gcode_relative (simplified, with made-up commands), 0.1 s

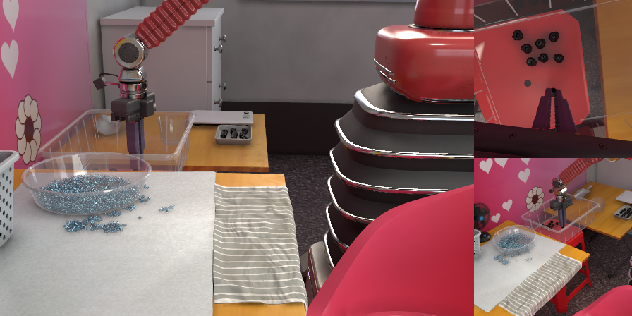R 747 33 44, -1 0 -100, -34 -94 0, 8. Camera 474 1390 504, 2 -95 -31, -100 -2 1

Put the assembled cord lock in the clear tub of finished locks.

G91 G1 X-0.3 Y-0.2 Z-3.5 A0.0 B0.0 C0.0 S0.0
